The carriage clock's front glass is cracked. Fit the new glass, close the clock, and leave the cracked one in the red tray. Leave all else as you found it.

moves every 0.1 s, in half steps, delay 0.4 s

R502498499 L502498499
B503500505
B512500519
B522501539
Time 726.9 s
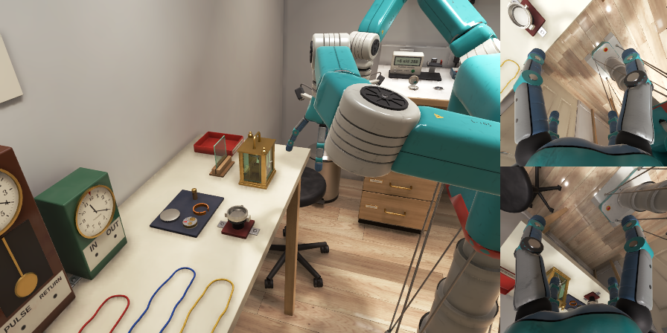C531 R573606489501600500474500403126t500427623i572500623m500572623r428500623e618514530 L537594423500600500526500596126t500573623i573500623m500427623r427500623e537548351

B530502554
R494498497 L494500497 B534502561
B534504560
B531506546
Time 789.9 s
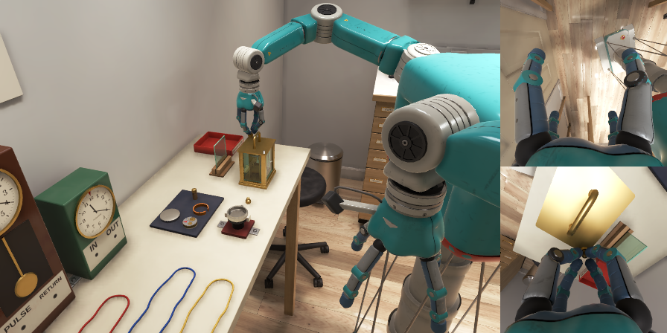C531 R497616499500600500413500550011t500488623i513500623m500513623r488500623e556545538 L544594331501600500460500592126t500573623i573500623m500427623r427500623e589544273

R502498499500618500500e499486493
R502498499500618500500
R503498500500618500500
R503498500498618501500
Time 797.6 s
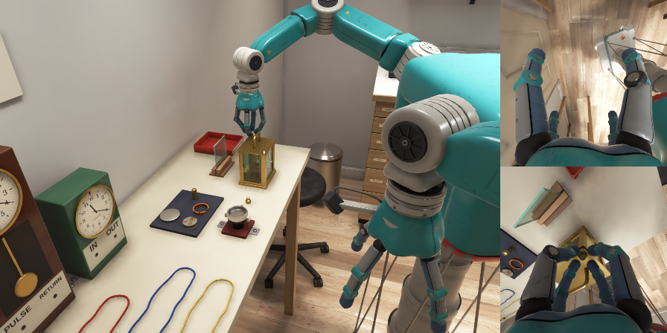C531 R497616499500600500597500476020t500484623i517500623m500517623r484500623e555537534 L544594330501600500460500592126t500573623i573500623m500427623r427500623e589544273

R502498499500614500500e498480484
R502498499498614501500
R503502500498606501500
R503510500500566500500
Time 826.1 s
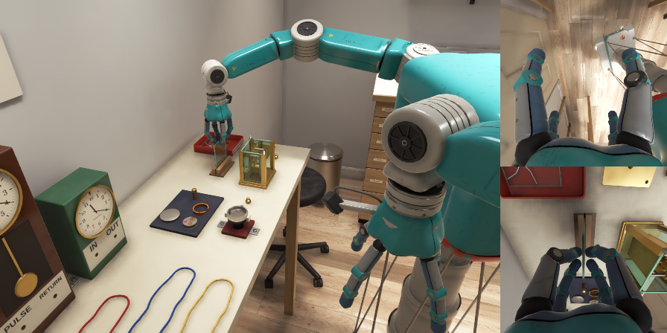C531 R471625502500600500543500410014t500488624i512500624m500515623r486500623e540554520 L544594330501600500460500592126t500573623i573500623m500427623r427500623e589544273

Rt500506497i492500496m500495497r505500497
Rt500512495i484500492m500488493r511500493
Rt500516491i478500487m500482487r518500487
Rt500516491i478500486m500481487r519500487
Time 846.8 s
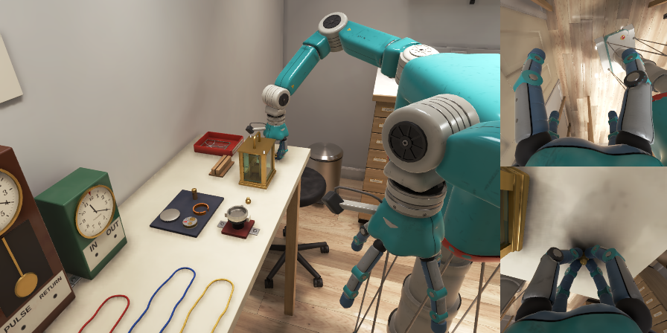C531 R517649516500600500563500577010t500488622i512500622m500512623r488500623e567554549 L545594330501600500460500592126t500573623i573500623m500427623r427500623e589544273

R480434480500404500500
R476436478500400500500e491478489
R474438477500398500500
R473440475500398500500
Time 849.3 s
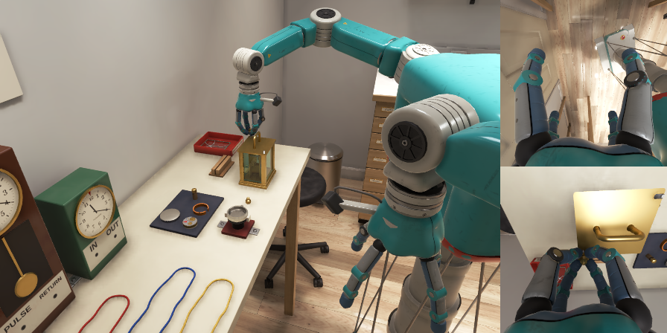C531 R496617498500600500408500461010t500488622i512500622m500512623r488500623e555548539 L544594330501600500460500592126t500573623i573500623m500427623r427500623e589544273

R501500502498572501500e500490497
R502500499498558501500
R502498499500534500500
hold
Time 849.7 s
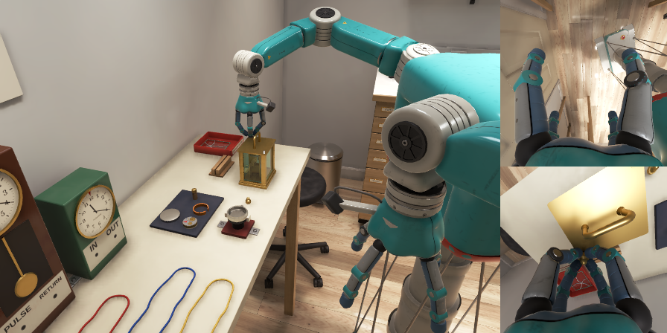C531 R496618499500600500400500508010t500488622i512500622m500512623r488500623e555547538 L544594330501600500460500592126t500573623i573500623m500427623r427500623e589544273

hold
R502498499500522500500
R502498499500550500500
R502498499498578501500
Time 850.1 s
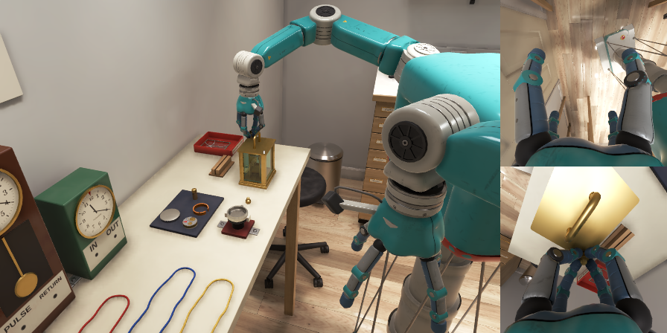C531 R496619499500600500413500549010t500488622i512500622m500512623r488500623e555546538 L544594331501600500460500592126t500573623i573500623m500427623r427500623e589544273

R502498499498598501500
R502498499500608500500e501486494
R502498499500612500500
R502498499500612500500
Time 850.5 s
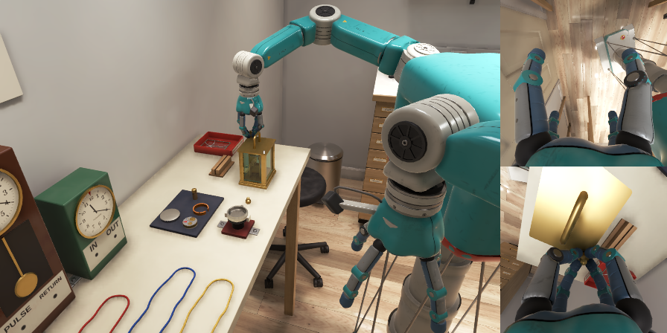C531 R496619499500600500423500564010t500488622i512500622m500512623r488500623e555546537 L544594331501600500460500592126t500573623i573500623m500427623r427500623e589544273

R502498499498610501500t500509496m499484491
R502498499498610501500
R502498499498612501500e499486493
R502498499499612498500
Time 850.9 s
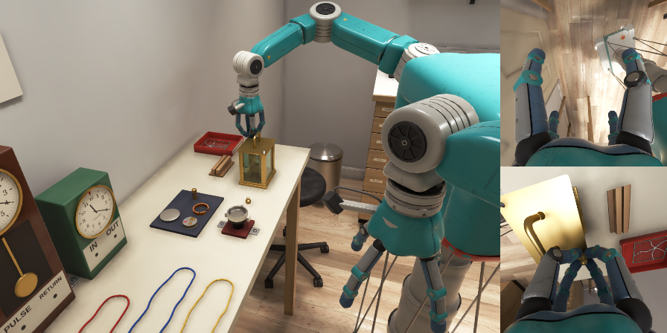C531 R496619499500600500490500600010t500489622i512500622m500512623r488500623e555544537 L544594330501600500460500592126t500573623i573500623m500427623r427500623e589544273

R503498498499610498500
R502498499500610500500
R502498499500610500500
R502498499500610500500e497484490
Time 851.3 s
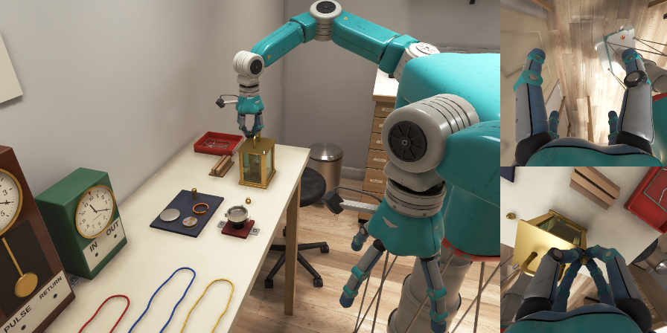C531 R496619499500600500567500574011t500488623i512500622m500512623r488500623e555542536 L544594331501600500460500592126t500573623i573500623m500427623r427500623e589544273

R502498499500612500500
R500498497500612500500
R500498497498610501500t500510494m499485491
R500496497498610501500
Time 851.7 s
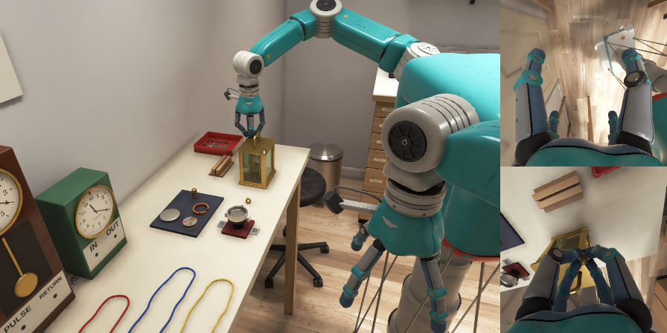C531 R496619499500600500600500501011t500488623i512500623m500512623r488500622e555540535 L544594331501600500460500592126t500573623i573500623m500427623r427500623e589544273

R500496497500612500500e496484485
R500498497500612500500
R500496497498610501500
R500496497498610501500m499486492e498482484
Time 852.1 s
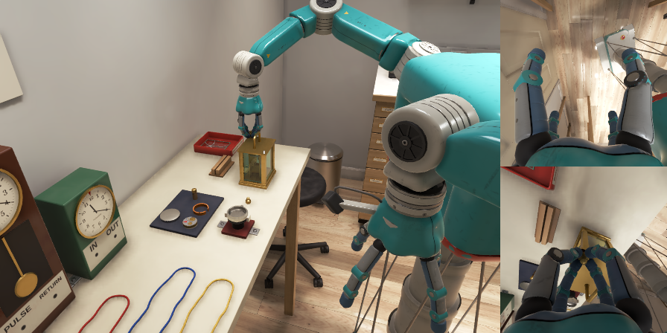C531 R496619499500600500568500427010t500488623i512500623m500512622r488500622e554537533 L544594331501600500460500592126t500573623i573500623m500427623r427500623e589544273

R500498497497604500500
R500496497500564500500
R500496497500522500500
hold
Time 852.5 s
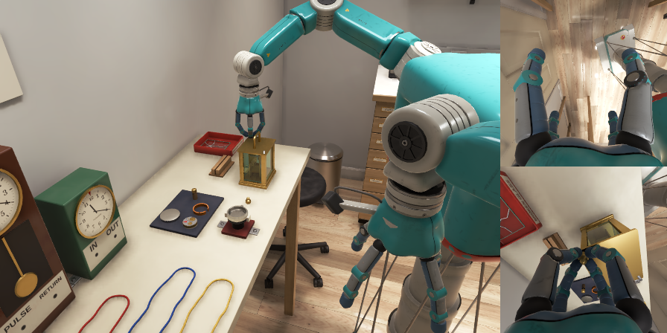C531 R496619499500600500492500400010t500488623i512500623m500511622r488500623e554534530 L544594331501600500460500592126t500573623i573500623m500427623r427500623e589544273

hold
R500494497500496500500t500506497i492500496m499493496r508500496
R502492499500484500500t500501500i499500500m500499500r501500500
R500484497500444500500t500498500i502500500m500501500r499500500
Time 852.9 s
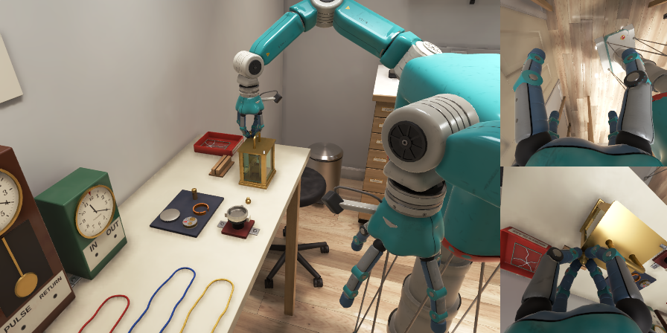C531 R496619499500600500445500416010t500488623i512500622m500511622r488500623e554531528 L544594331501600500460500592126t500573623i573500623m500427623r427500623e589544273

R500478497500404500500t500498500i502500500m500502500r498500500
R502484499500386500500t500499499r499500499
R504494502500384500500i502500500r498500500
R502498503500382500500t500499500m500502500e501512512
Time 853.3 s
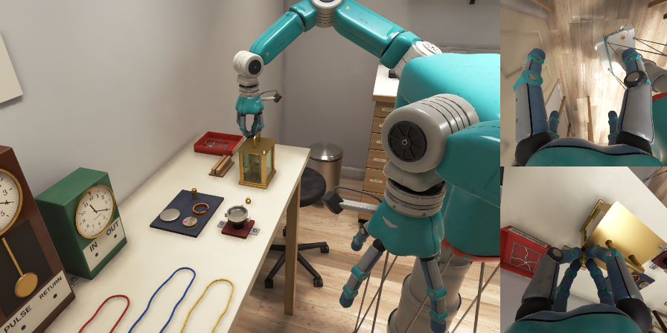C531 R496619499500600500449501414012t500487623i512500623m500512623r487500623e554531528 L544594331501600500460500592126t500573623i573500623m500427623r427500623e589544273

R501498502500382500500
R500496500501382502500i501500500r499500500
R503498500501384502500
R503498500500384500500
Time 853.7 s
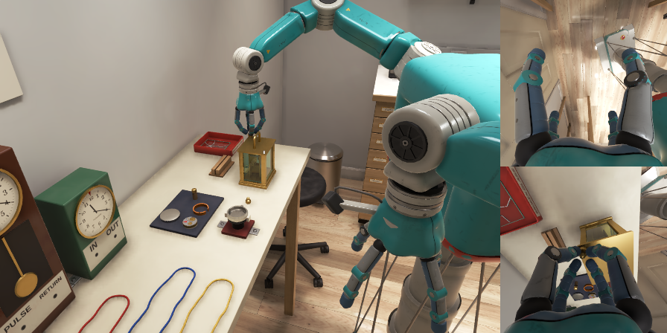C531 R496616498500600500514500401015t500485623i514500623m500514622r486500623e555534532 L545594330501600500460500592126t500573623i573500623m500427623r427500623e589544273

R501498502500382500500e499512506
R501498502500382500500
R502496499500382500500
R502498499501382502500
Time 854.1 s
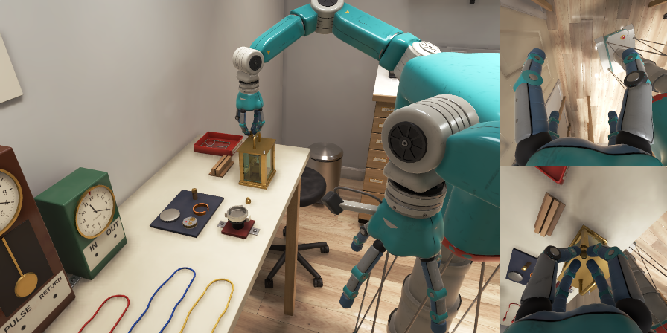C531 R496616498500600500590500457017t500485623i515500623m500515622r485500623e555537534 L544594330501600500460500592126t500573623i573500623m500427623r427500623e589544273

R501498502501382502500e501508504
R503498500500382500500
R502496499500382500500
R501498502500382500500
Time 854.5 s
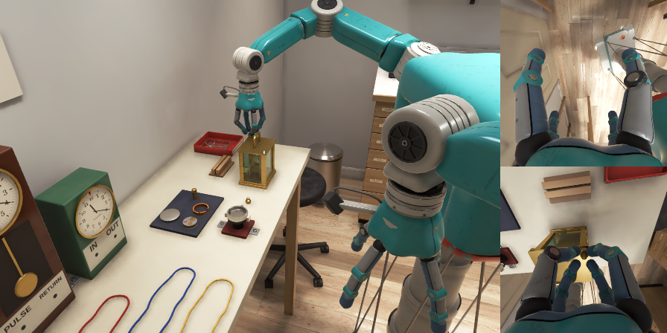C531 R496616498500600500590500543017t500484623i515500623m500515622r484500623e555540535 L544594330501600500460500592126t500573623i573500623m500427623r427500623e589544273

R501498502500384500500
R503498500501384502500e500506503
R503498500501382502500
R502496499502382499500
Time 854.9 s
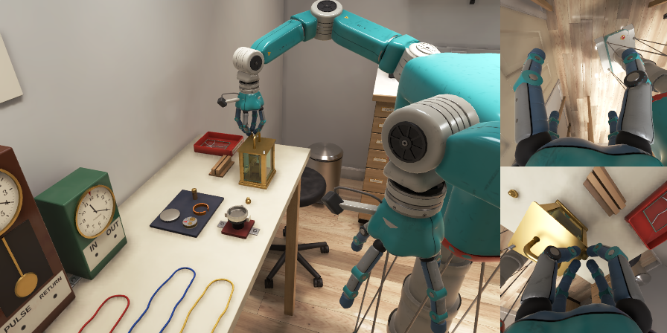C531 R496616498500600500524500597017t500484623i515500623m500515622r484500623e555542537 L544594330501600500460500592126t500573623i573500623m500427623r427500623e589544273

R500498500502382499500
R500500500500382500500e498508501
R503500500500382500500
R503502500500382500500
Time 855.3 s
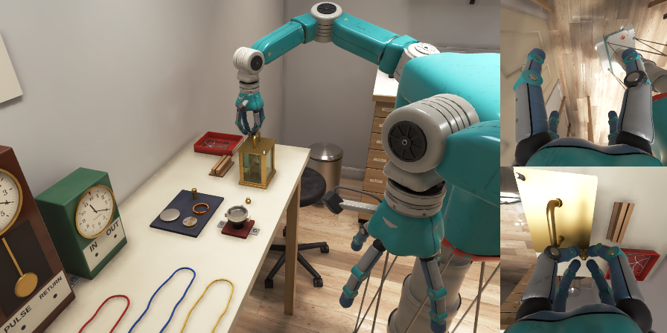C531 R496616499499600500441500581017t500484623i515500623m500515622r484500623e556545538 L544594330501600500460500592126t500573623i573500623m500427623r427500623e589544273

R503504500500390500500
R500502500500432500500
R500498500500476500500
hold
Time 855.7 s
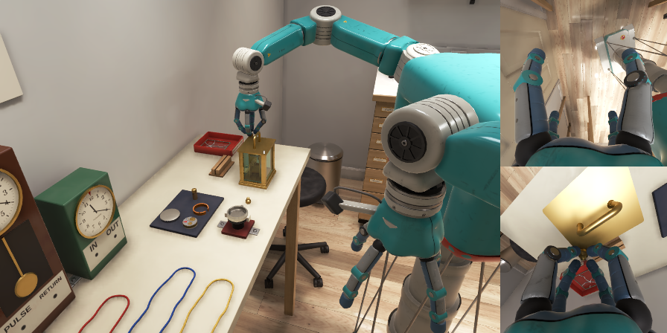C531 R496616498500600500400500505017t500484623i515500623m500515622r484500623e555547538 L544594330501600500460500592126t500573623i573500623m500427623r427500623e589544273

hold
R503498500501502502500t500504500i497500500m500497500r504500500
R503498500501504502500t500505500i496500500
R502498499500506500500m500496500r505500500
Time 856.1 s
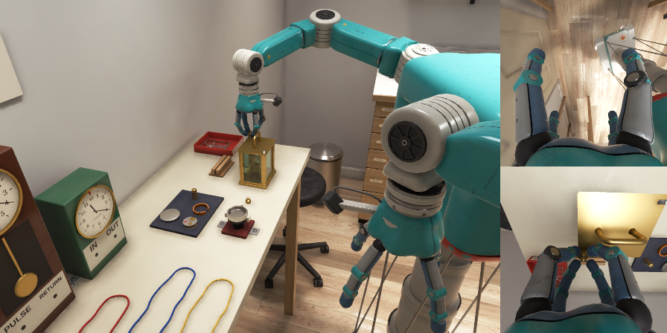C531 R496617499500600500411500454017t500484623i515500623m500515622r484500623e555549539 L544594330501600500460500592126t500573623i573500623m500427623r427500623e589544273

R502498499500516500500t500505500i496500500m500496500r505500500e499490496
R502498499500556500500t500499500i496500500r501500500
R502498499500596500500i495500500m500501500
R502500499497614500500t500504498i497500498m500497498r505500497
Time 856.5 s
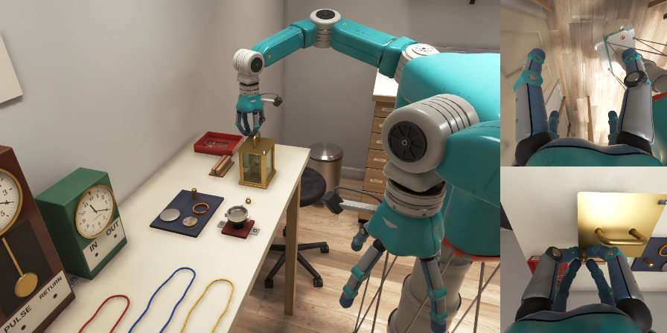C531 R496617499500600500410500456013t500487623i514500623m500514623r486500623e555549539 L544594330501600500460500592126t500573623i573500623m500427623r427500623e589544273

R501500502497618500500t500508497i493500496m500492496r511500495
R501498502500620500500e499490496
R503500500500620500500i492500495m500492496
R502500499500618500500t500506497i491500495m500491496r509500496
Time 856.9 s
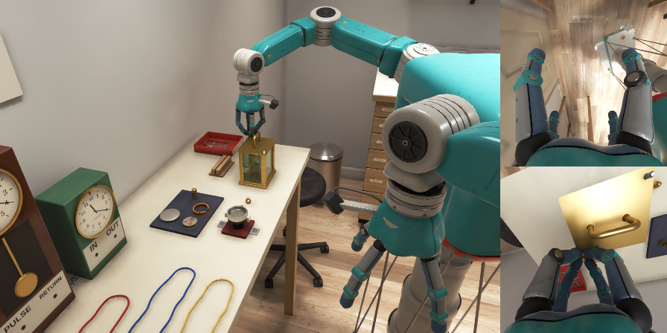C531 R496617498500600501401500483010t500488624i511500623m500512623r488500624e555547538 L545594330501600500460500592126t500573623i573500623m500427623r427500623e589544273

R502500499500618500500t500507496i490500494m500490494r510500494e501486494
R503500500498618501500t500508496i489500494m500488494r512500494
R503500500498620501500t500509495i488500493m501487493r513500493
R502500499497620500500i487500492
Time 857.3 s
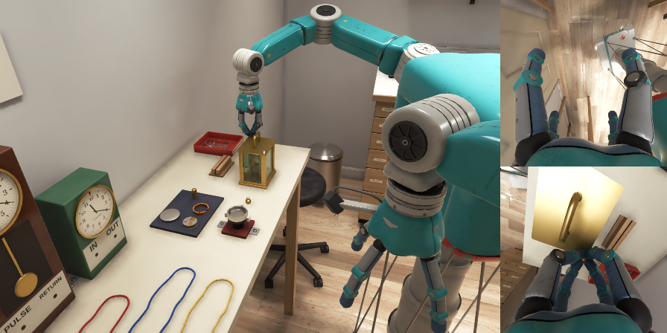C531 R496617498500600500432500574006t500491623i509500622m500510622r490500623e555545538 L544594330501600500460500592126t500573623i573500623m500427623r427500623e589544273

R502500499499618498500t500510494i485500491m501485491r515500491e497490492
R502500499500618500500m501485491
R503500498500620500500m501485491
R503500498498620501500m501485491e499486493
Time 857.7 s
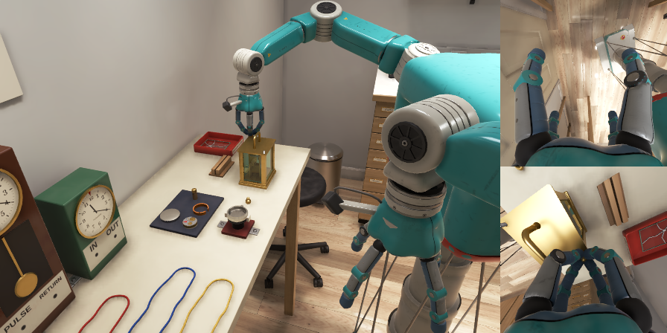C531 R496617499500600500515500599006t500491623i509500622m500510622r491500623e555543537 L544594330501600500460500592126t500573623i573500623m500427623r427500623e589544273

R503500498500618500500
R503500498500618500500m501485491r515501491
R503500498500618500500i486501491m502485491r515501491
R502500496498618501500i486501492m502485491r515501491e497486490
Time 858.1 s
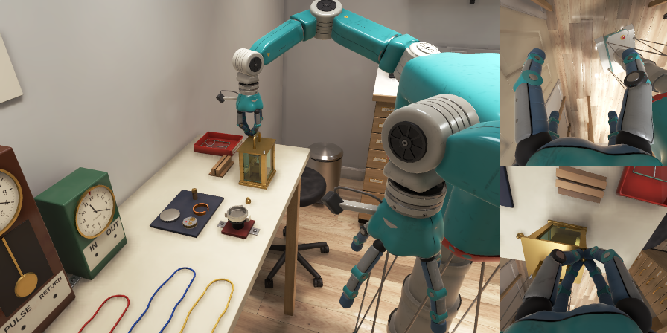C531 R496617499500600500580500560005t500491623i509500622m500510622r491500623e555541536 L544594330501600500460500592126t500573623i573500623m500427623r427500623e589544273

R502500496497618500500i486501491m502485491r515501491
R502500496499620498500i487501492m502485491r515501491
R502500496499620498500i487501492m502485491r515501491
R502500496500618500500t501510494i486501491m502485491r515501491e498482484
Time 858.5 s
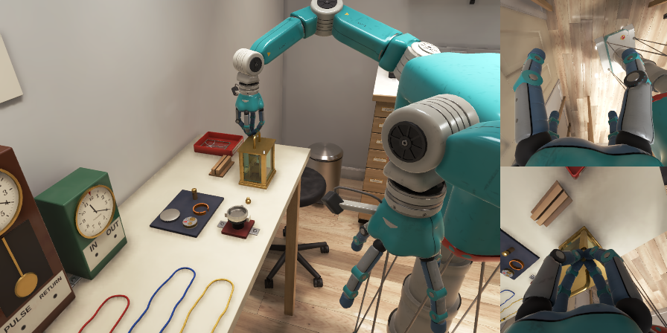C531 R496617499500600500594500465005t500491623i509500622m500510622r491500623e555538534 L544594331501600500460500592126t500573623i573500623m500427623r427500623e589544273

R502500496500618500500t501510494i486501491m502485491r515501491
R501500494500618500500t501510494i486501492m502485491r515501492
R499500496498610501500t501510494i486501492m503485491r515501491
R500500497498570501500t501510494i486501492m503485491r515501491
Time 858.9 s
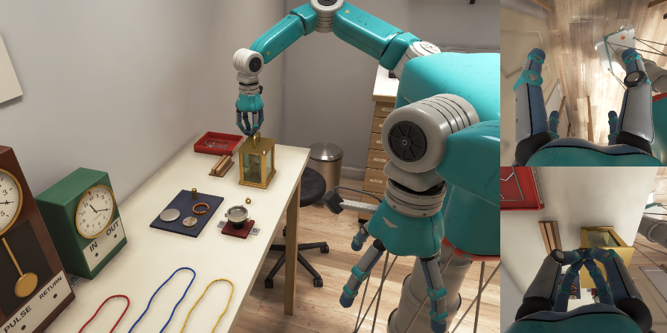C531 R496617499500600500542500409005t500491623i509500622m500510622r491500623e555535532 L544594331501600500460500592126t500573623i573500623m500427623r427500623e589544273

R499500496499526498500t501510494i486501492m503485491r515501491
Rt501510494i486501492m503485491r515501492
Rt501510494i486501492m503485491r515501492
Rt501508496i489501494m502488494r511501494
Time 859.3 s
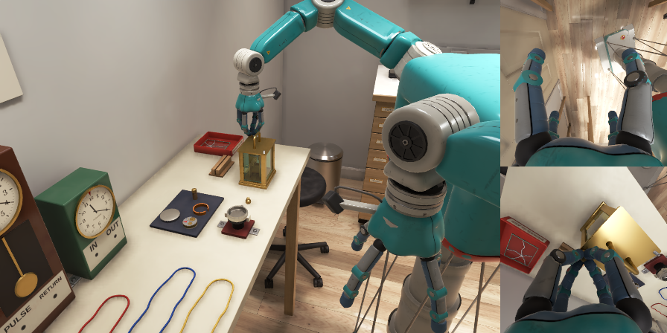C531 R497617499500600501457500410005t500491623i509500622m500510622r491500623e554531529 L545594331501600500460500592126t500573623i573500623m500427623r427500623e589544273

R500498497500494500500t500503499i496500498m501496498r504500498
R500494497500482500500t500499500i501500500m500501500r499500500
R500490497500444500500t500498500i502500500m500502500r498500500
R500488497498404501500t500498499i503500500m500503500r498500500e503508510
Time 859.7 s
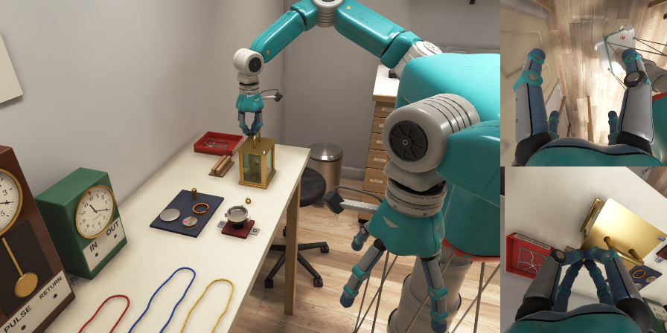C531 R497617499500600500438500421005t500491623i509500622m500510622r491500623e554531529 L545594331500600500460500592126t500573623i573500623m500427623r427500623e589544273

R502490499500384500500m500502500e503508510
R502494499500380500500i501500500m500501500
R501498502500380500500m500499500
R501498502501382502500t500499500m500499500r499500500
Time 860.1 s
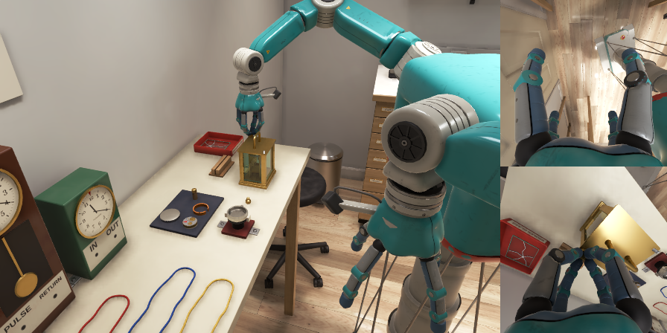C531 R496616499500600500464500407009t500489623i511500622m500511622r489500623e555532529 L544594330501600500460500592126t500573623i573500623m500427623r427500623e589544273

R501498502501382502500i501500500m500500501
R503498500500380500500t500498501i501500501m500501501r499500500
R502496499500380500500i502500501m500502501r499500500e499510506
R500496500501382502500r499500500
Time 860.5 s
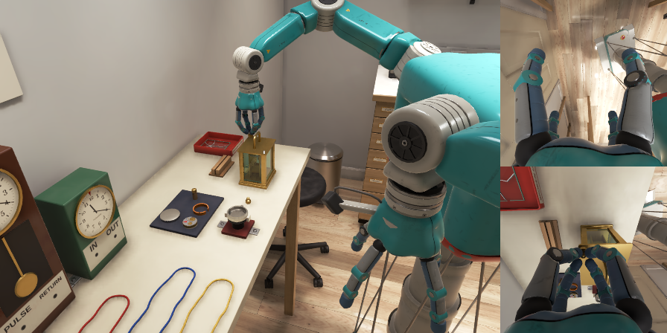C531 R496616498500600500540500408011t500488622i512500622m500512622r488500623e555535532 L544594330501600500460500592126t500573623i573500623m500427623r427500623e589544273

R500498500501380502500
R503498500502380499500
R503498500500382500500
R503498500500382500500e501508504
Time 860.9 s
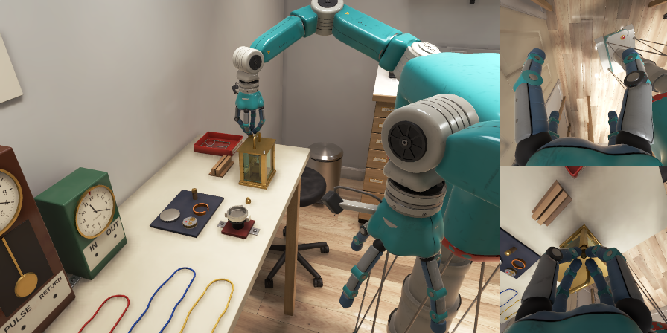C531 R496616498500600500599500485013t500486623i513500623m500513623r487500623e555538534 L544594331501600500460500592126t500573623i573500623m500427623r427500623e589544273

R503498500500380500500
R502496499501380502500
R501496502501380502500
R501498502500380500500e500508503
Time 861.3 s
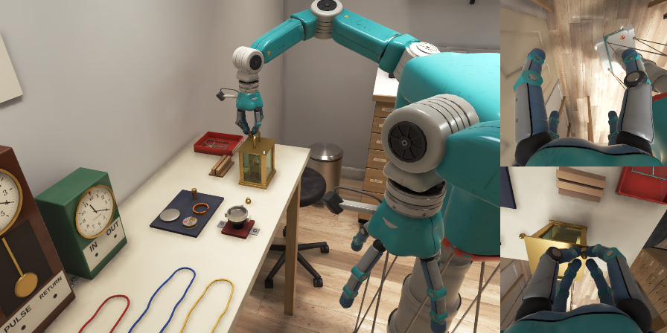C531 R496616498500600500581500559014t500486623i514500623m500514623r486500623e555541536 L544594330501600500460500592126t500573623i573500623m500427623r427500623e589544273

R501498502500382500500
R502498499500382500500
R502498499502380499500
R500498500500380500500e498506501
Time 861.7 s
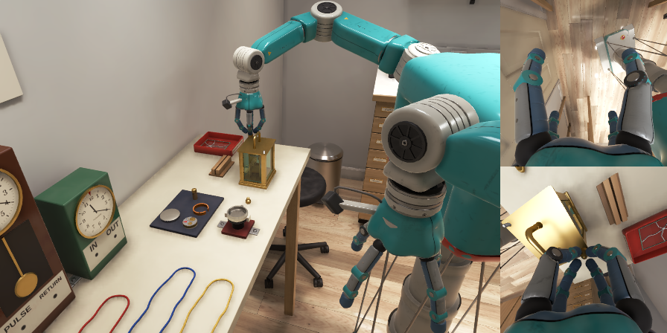C531 R496616499500600500493500600014t500486623i514500623m500514623r486500623e556543537 L544594331501600500460500592126t500573623i573500623m500427623r427500623e589544273

R503500500500380500500
R503500500501382502500
R503504500501382502500
R500506500500388500500
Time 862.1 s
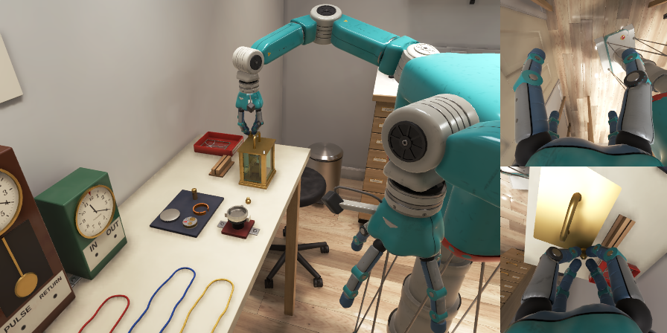C531 R496616498500600500418500558014t500486623i514500623m500514623r486500623e555546538 L544594331501600500460500592126t500573623i573500623m500427623r427500623e589544273

R500504500502430499500
R502500499500474500500
hold
hold
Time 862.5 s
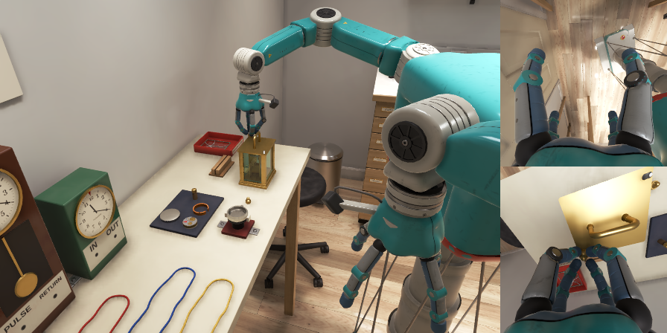C531 R497617499500600500404500473014t500486623i514500623m500514623r486500623e556548539 L544594331501600500460500592126t500573623i573500623m500427623r427500623e589544273

R501498502500504500500t500505500i496500500m500495500r504500500
Ri495500500r505500500e499490496
R503498500500506500500t500506500i495500500m500494500
R502498499500516500500t500503499i497500499m500496498r503500499
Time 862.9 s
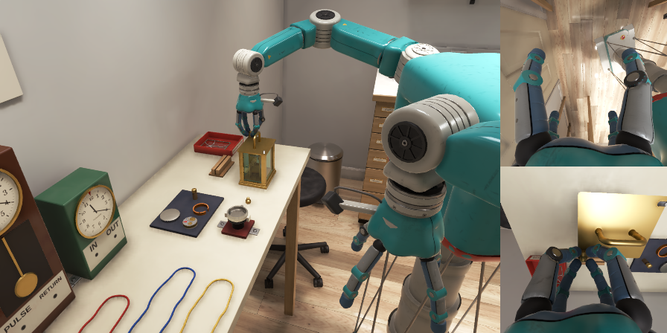C531 R496617498500600500412500453014t500486623i514500623m500514623r486500623e555549539 L544594330501600500460500592126t500573623i573500623m500427623r427500623e589544273

R502500499500556500500t500506496i492500495m500490494r509500495
R502500499500596500500
R502500499500616500500t500508496i492500496m500490495r510500495
R502500499499620498500t500508496i491500496m500490495r510500495
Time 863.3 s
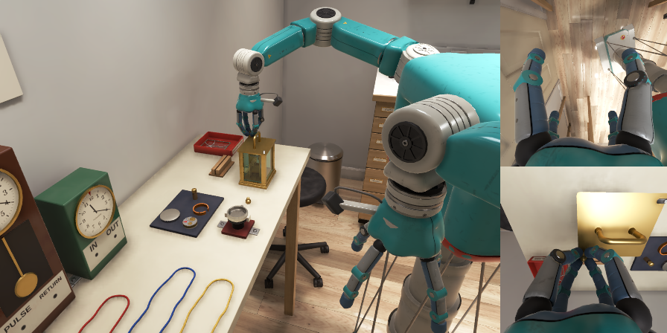C531 R496617499500600500409500457009t500490624i511500624m500511625r488500624e555548539 L545594330501600500460500592126t500573623i573500623m500427623r427500623e589544273

R503500500499620498500t500509495i490500495m500489494r511500494e499490496
R503500500500618500500t500509495i489500494m500487493r513500493
R502500499500618500500t500510494i487500493m500486492r514500492
R503500500498620501500t500511494i486500492m500485491r515500491
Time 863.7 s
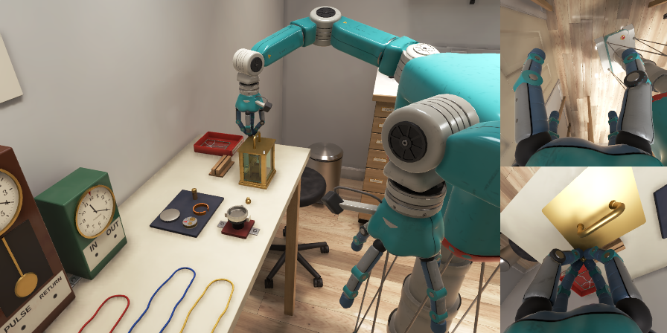C531 R496617499500600500403500526006t500490623i509500622m500509623r490500623e555547538 L544594330501600500460500592126t500573623i573500623m500427623r427500623e589544273

R502500499498620501500t500512494i485500492m500483491r516500491e498490494
R502500499499618498500
R502500499499618498500
R502500499498620501500e501486494
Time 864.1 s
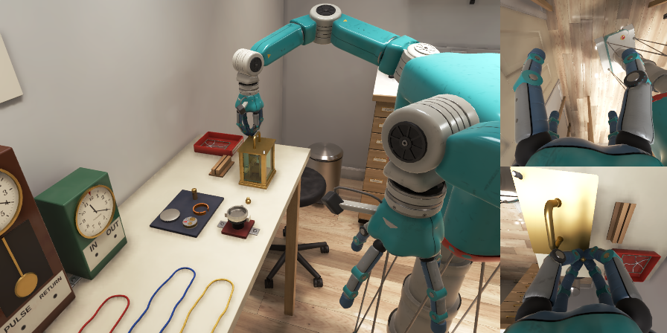C531 R496617499500600500459500591005t500491623i509500622m500509623r490500623e555545538 L544594330501600500460500592126t500573623i573500623m500427623r427500623e589544273

R503500498498620501500
R503500498500618500500
R502502499500618500500
R502500499498620501500
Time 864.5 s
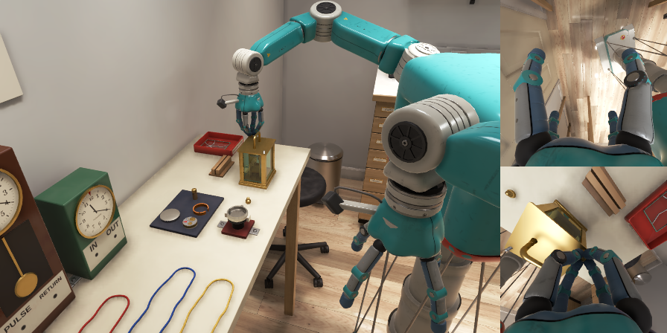C531 R496617499500600500535500594005t500491623i509500623m500509623r490500623e555543537 L544594330501600500460500592126t500573623i573500623m500427623r427500623e589544273

R502500499498620501500e498486491
R500502497497618500500
R500502497498618501500
R500502497500620500500
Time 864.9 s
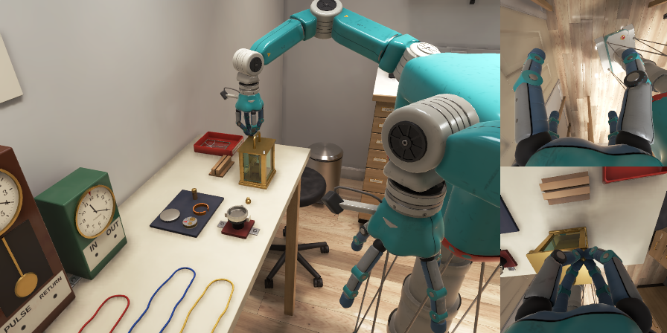C531 R496617499500600501598500520005t500491623i509500623m500509623r490500623e555541535 L545594330501600500460500592126t500573623i573500623m500427623r427500623e589544273

R500500497500620500500e497482487
R500500497498618501500
R500502497498618501500
R500502497497618500500
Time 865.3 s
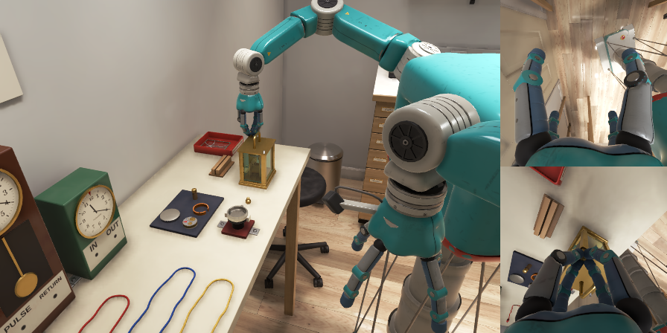C531 R496617499500600500577500436005t500491624i509500623m500509623r491500623e555538534 L545594331500600500460500592126t500573623i573500623m500427623r427500623e589544273

R500500497499618498500e496482482
R500500497500612500500
R500500497500570500500
R500500497500524500500
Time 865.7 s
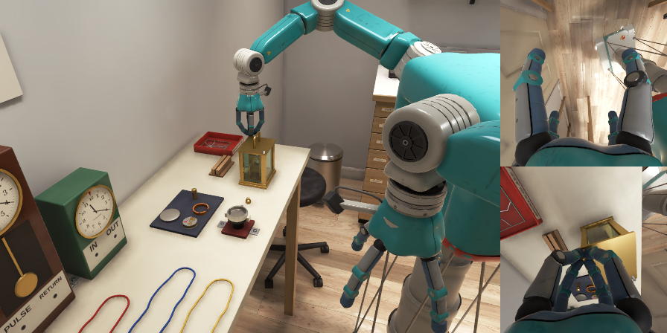C531 R497617499500600500499500400005t500491624i509500623m500509623r491500623e555535532 L545594331500600500460500592126t500573623i573500623m500427623r427500623e589544273

R500500497500504500500t500513492i485499491m499484490r516499490
hold
Ri485499491m499484490r516499490
Rt500510494i489499493m499488493r512499493
